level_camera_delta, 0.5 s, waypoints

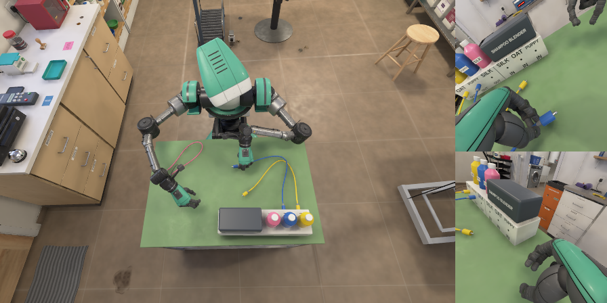R -219 1042 266, 38 91 15, 47 -5 -88, 28, tips 15 25 124, 23 68 125, 7 69 125, -10 40 66, -21 39 60. L 11 1076 448, -11 99 -5, -9 4 99, 2, tips 15 -36 125, 23 -53 126, 6 -51 125, -10 -40 63, -21 -39 57. Base. Camera 1120, -5 89 45, 100 6 0

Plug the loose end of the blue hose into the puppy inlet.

R500501500t500500500i500500500m500500500r500500500l500500500 L500494499500499500498t502484495i499508497m499506497r500500495l500500496 B500500500
